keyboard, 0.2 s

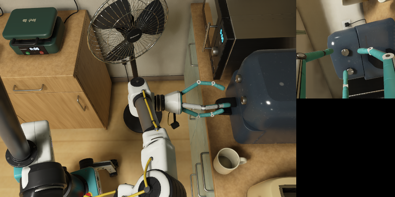R 219 726 392, 100 0 0, 0 73 69, 79, tips 0 -46 199, 40 23 199, -40 23 199. Camera 1775, -5 87 49, 100 6 0

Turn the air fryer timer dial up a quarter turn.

esc
